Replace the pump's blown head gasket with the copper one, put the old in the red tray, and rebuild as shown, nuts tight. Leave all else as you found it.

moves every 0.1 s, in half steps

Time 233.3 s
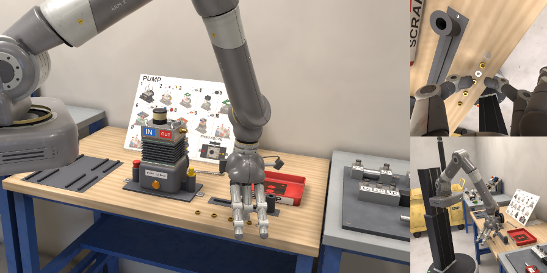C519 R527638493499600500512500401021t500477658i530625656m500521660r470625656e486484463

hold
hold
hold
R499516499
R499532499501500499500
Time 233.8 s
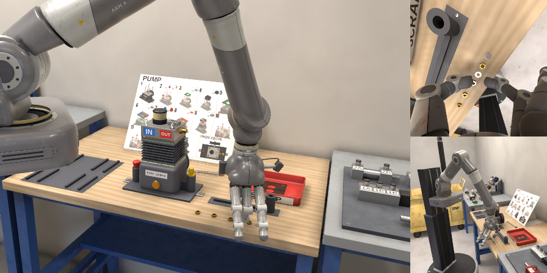C519 R527641493499600500512500401021t500477658i530625656m500521660r470625656e486485464

R500534500
R501524499
R501510499
hold
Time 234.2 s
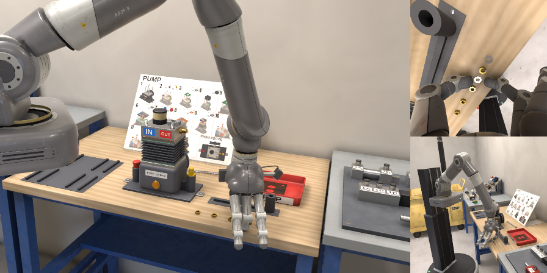C519 R527645493500600500512500401021t500477658i530625656m500521660r470625656e489489465

hold
Rt500504500m500496500
Rt500505500m500495500
hold
Rt500504500m500495500
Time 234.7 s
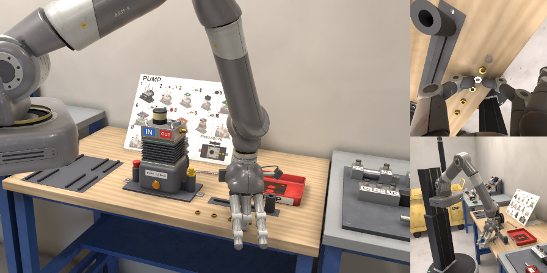C519 R527645493500600500512500401012t500481658i530625656m500516660r470625656e488489465

Rt500503500m500495500
Rt500503500m500495500
Rt500499500m500499500r500499501
Rt500502499i500497503m500496498r500497503
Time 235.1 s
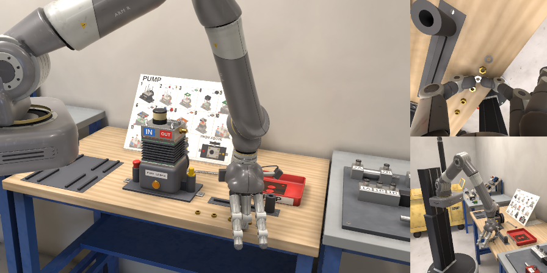C519 R527645493500600500512500401008t500482658i530625656m500513660r470625657e488489465

R500500500t500503498i500493506m500494497r500493506
R499488501i500493506r500493506
R499470501t500504498i500492506r500492506
R499448501i500492506r500492506
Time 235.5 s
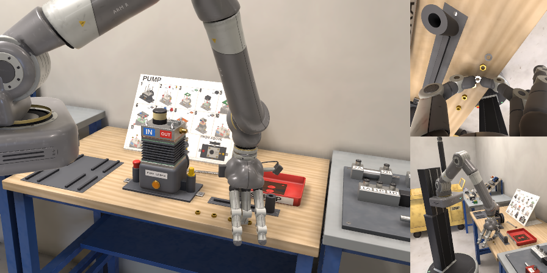C519 R527640493500600500512500401007t500482658i530616664m500513660r470616664e487486464

R496432504500498500500i500492506r500492506
R487420515500494500500i500492505r500492505e463444485
R476412527499488501500i500492505r500492505e454442488
R468414538499482501500i500492505r500492505e450444498
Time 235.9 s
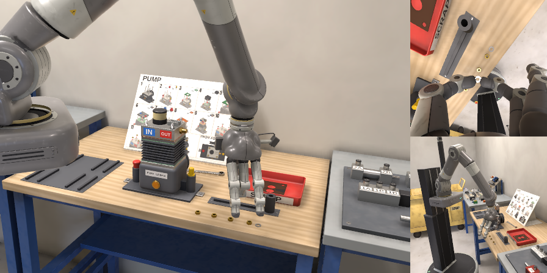C519 R523622497500600500519500402007t500482658i530606671m500513660r470606671e478474462

R458420549500478500500i500492505r500492505e451450504
R452430559500476500500e452456508
R448436563499474501500e455466510
R446440565500472503500
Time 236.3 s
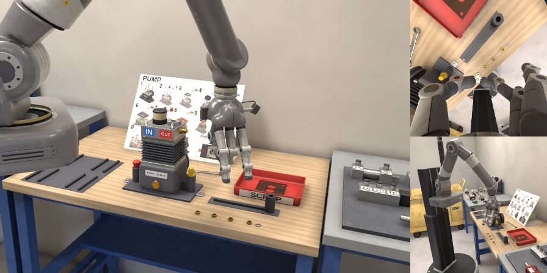C519 R512606511501600500537500407007t500482658i530600675m500513660r470600675e467464464

R446440562500472503500
R446438562499472501500
R446438565500472500500
R446440565501472501500
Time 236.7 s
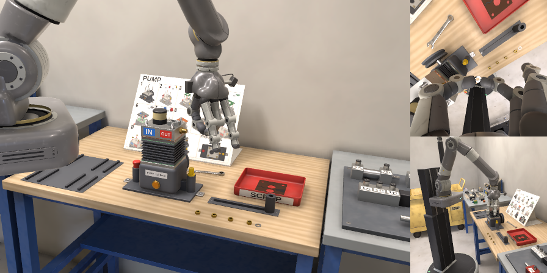C519 R500592525501600500557499418007t500482658i530600675m500513660r470599675e457457466

R446440562500474503500
R448440563499474501500
R448446563500472500500e478488507
R450472557501474501500
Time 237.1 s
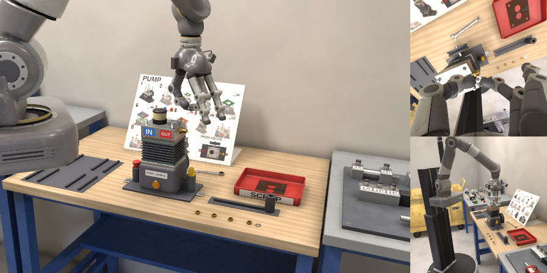C519 R488580539501600500573499431007t500482658i530600675m500513660r470599675e449453468

R458502549500478503500
R474528531500486503500
R491540513
R500532500
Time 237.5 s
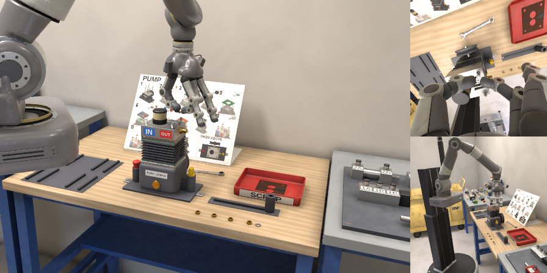C519 R483586545500600500578500438007t500482658i530599675m500513660r470599675e452456473

R501518499501500499500
R500508500
R499504499
hold
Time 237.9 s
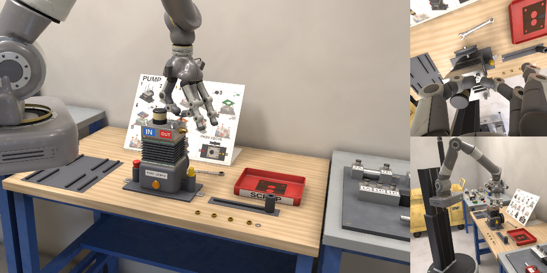C519 R484588545500600500578500438007t500482658i530599675m500513660r470599675e453457474

R501500499
hold
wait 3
R501502499
R501506499499500501500
